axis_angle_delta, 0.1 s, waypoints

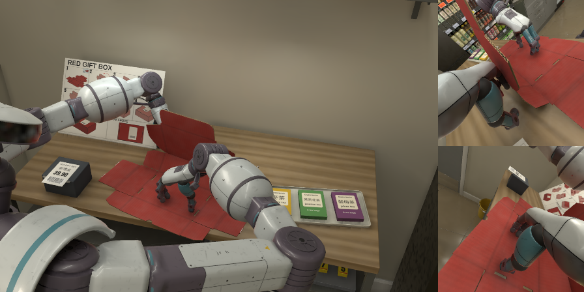R 663 -46 22, 4 0 -100, -2 100 0, 82, tips 22 6 153, 29 111 154, 6 107 154. L 857 123 47, -3 1 -100, 24 97 1, 38, tips 22 -18 143, 22 -98 145, 9 -55 93. Base. Camera -255 -677 1057, 72 38 -59, 48 -88 2

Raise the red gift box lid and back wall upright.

right position: -0.1 -0.1 -1.8; rotation: -0.80 0.38 -0.47 0.2; gripper: 6.7; thumb: -0.1 0.3 0.0; index: 0.0 -0.3 0.0; middle: 0.0 0.1 0.0
left position: -2.7 0.2 0.4; rotation: 0.10 -0.51 0.85 2.9; gripper: 3.9; thumb: 0.0 0.0 0.0; index: -0.1 0.0 0.0; middle: 0.0 0.1 -0.1
base: 0.0 0.0 0.0
